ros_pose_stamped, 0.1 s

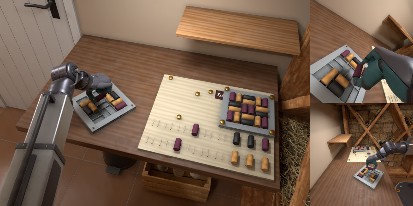R 766 -83 940, 3 -1 -100, 75 -66 3, 21, tips 15 16 122, 15 70 123, 7 33 70, -8 28 64, -17 31 56. Base. Camera 42 -300 1725, 66 1 -75, 1 -100 0
pose: {position: {x: 0.7660, y: -0.0826, z: 0.9402}, orientation: {x: 0.912, y: 0.410, z: 0.012, w: 0.010}}
gripper: {position: 0.0205}
thumb: {thumb_x: 0.0148, thumb_y: 0.0159, thumb_z: 0.1218}
index: {index_x: 0.0149, index_y: 0.0701, index_z: 0.1225}
middle: {middle_x: 0.0067, middle_y: 0.0326, middle_z: 0.0701}
ring: {ring_x: -0.0079, ring_y: 0.0281, ring_z: 0.0642}
little: {little_x: -0.0171, little_y: 0.0308, little_z: 0.0560}
base: {forward: 0.0000, left: 0.0000, turn_left: 0.000}

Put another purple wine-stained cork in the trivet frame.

pose: {position: {x: 0.7828, y: -0.0347, z: 0.9372}, orientation: {x: 0.926, y: 0.378, z: 0.005, w: 0.004}}
gripper: {position: 0.0054}
thumb: {thumb_x: 0.0152, thumb_y: 0.0264, thumb_z: 0.1198}
index: {index_x: 0.0164, index_y: 0.0582, index_z: 0.1205}
middle: {middle_x: 0.0067, middle_y: 0.0327, middle_z: 0.0701}
ring: {ring_x: -0.0081, ring_y: 0.0281, ring_z: 0.0631}
little: {little_x: -0.0168, little_y: 0.0308, little_z: 0.0564}
